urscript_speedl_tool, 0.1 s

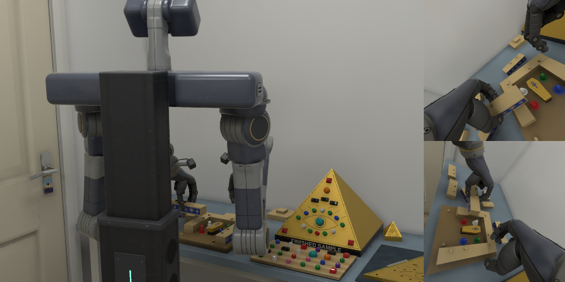R 82 491 1585, 0 100 0, -38 0 92, 42, tips 15 18 125, 24 75 125, 6 76 126, -10 40 66, -21 40 60. L -96 523 1670, 0 100 1, -54 1 -84, 29, tips 15 -24 124, 24 -69 125, 7 -69 125, -10 -43 56, -22 -41 51. Base. Camera 1423, 0 18 98, 100 2 0

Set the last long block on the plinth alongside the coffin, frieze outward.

speedl(in_tool([0.000, 0.000, 0.000, 0.00, 0.00, 0.00]), a=5) # right
rq_move(143) # right
set_thumb([0.000, 0.000, 0.000]) # right
set_index([0.000, 0.000, 0.000]) # right
set_middle([0.000, 0.000, 0.000]) # right
set_ring([0.000, 0.000, 0.000]) # right
set_little([0.000, 0.000, 0.000]) # right
speedl(in_tool([0.205, 0.143, -0.001, -0.03, 0.01, -0.05]), a=5) # left
rq_move(216) # left
set_thumb([0.000, 0.000, 0.000]) # left
set_index([0.000, 0.000, 0.000]) # left
set_middle([0.000, 0.000, 0.000]) # left
set_ring([0.000, 0.000, 0.000]) # left
set_little([0.000, 0.000, 0.000]) # left
set_base([0.000, 0.000, 0.00])
